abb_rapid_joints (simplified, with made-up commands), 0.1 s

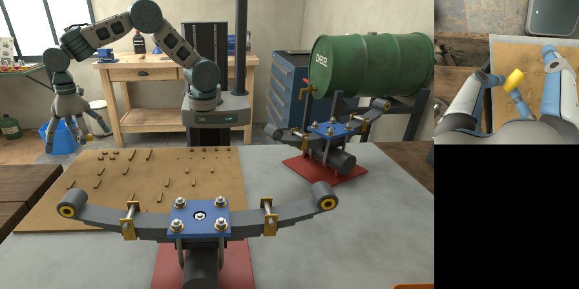R joints 3 65 35 84 -1 62 -115, 401 -420 94, 1 0 -100, 66 75 1, 15, tips 0 -16 156, 97 0 155, 0 18 156, -97 0 156. Torso joints 592. Base. Camera 1216 36 487, -89 1 -46, 2 100 -2
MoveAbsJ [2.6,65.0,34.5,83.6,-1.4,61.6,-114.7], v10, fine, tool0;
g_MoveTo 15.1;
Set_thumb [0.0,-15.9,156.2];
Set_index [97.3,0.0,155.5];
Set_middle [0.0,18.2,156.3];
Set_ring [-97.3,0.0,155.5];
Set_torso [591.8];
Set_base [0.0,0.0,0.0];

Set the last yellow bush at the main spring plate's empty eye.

MoveAbsJ [-2.7,68.7,28.6,89.8,-3.2,61.6,-102.0], v300, fine, tool0;
g_MoveTo 0.3;
Set_thumb [0.0,10.6,138.7];
Set_index [97.4,0.0,155.4];
Set_middle [0.0,-22.3,124.8];
Set_ring [-97.4,0.0,155.5];
